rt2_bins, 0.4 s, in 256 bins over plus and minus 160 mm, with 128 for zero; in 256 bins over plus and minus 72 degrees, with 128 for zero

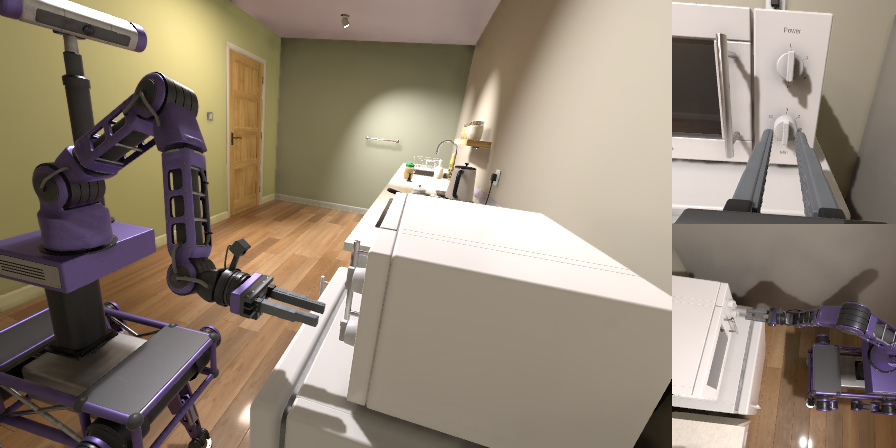R 692 -148 61, 100 -5 -5, -6 -100 -3, 26. Camera 790 -575 363, -17 94 -30, 97 21 10

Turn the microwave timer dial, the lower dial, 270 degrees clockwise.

0 135 124 119 126 128 128 172
